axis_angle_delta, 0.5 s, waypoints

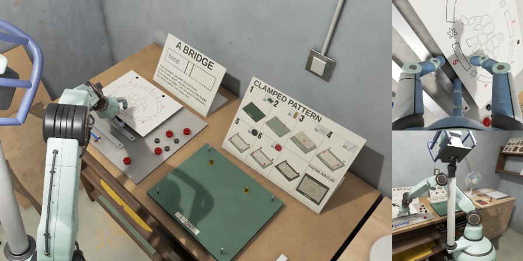R 371 537 37, 42 24 -87, 69 -71 13, 56, tips 0 -36 147, 31 18 146, -31 18 146. Base. Camera 77 -445 1147, 35 52 -78, 83 -55 1

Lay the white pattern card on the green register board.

position: -0.1 0.0 0.4; rotation: 0.26 -0.97 -0.05 14.3; thumb: 0.0 0.0 0.0; index: 0.0 0.0 0.0; middle: 0.0 0.0 0.0
